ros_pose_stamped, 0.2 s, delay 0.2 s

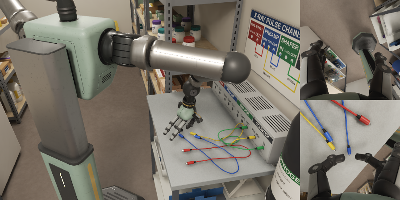R 276 -374 59, -3 9 -100, -90 43 7, 22, tips 0 -21 129, 23 103 129, 0 19 131, -23 103 129. L 373 357 327, 0 0 -100, 0 -100 0, 126, tips 0 76 145, 23 -74 147, 0 -74 147, -23 -74 147. Camera -592 -688 819, 73 42 -54, 47 -88 -4
right_pose: {position: {x: 0.2759, y: -0.3744, z: 0.0593}, orientation: {x: -0.533, y: 0.844, z: 0.048, w: 0.011}}
right_gripper: {position: 0.0223}
right_thumb: {thumb_x: 0.0000, thumb_y: -0.0208, thumb_z: 0.1290}
right_index: {index_x: 0.0230, index_y: 0.1027, index_z: 0.1290}
right_middle: {middle_x: 0.0000, middle_y: 0.0193, middle_z: 0.1306}
right_ring: {ring_x: -0.0230, ring_y: 0.1028, ring_z: 0.1286}
left_pose: {position: {x: 0.3729, y: 0.3571, z: 0.3269}, orientation: {x: 1.000, y: 0.000, z: -0.001, w: 0.000}}
left_gripper: {position: 0.1261}
left_thumb: {thumb_x: 0.0000, thumb_y: 0.0758, thumb_z: 0.1449}
left_index: {index_x: 0.0230, index_y: -0.0741, index_z: 0.1465}
left_middle: {middle_x: 0.0000, middle_y: -0.0741, middle_z: 0.1465}
left_ring: {ring_x: -0.0230, ring_y: -0.0741, ring_z: 0.1465}

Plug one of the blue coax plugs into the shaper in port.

right_pose: {position: {x: 0.2758, y: -0.3742, z: 0.0535}, orientation: {x: -0.533, y: 0.845, z: 0.049, w: 0.010}}
right_gripper: {position: 0.0224}
right_thumb: {thumb_x: 0.0000, thumb_y: -0.0210, thumb_z: 0.1296}
right_index: {index_x: 0.0230, index_y: 0.1029, index_z: 0.1286}
right_middle: {middle_x: 0.0000, middle_y: 0.0193, middle_z: 0.1308}
right_ring: {ring_x: -0.0230, ring_y: 0.1030, ring_z: 0.1290}
left_pose: {position: {x: 0.3726, y: 0.3569, z: 0.3271}, orientation: {x: 1.000, y: 0.000, z: -0.001, w: 0.001}}
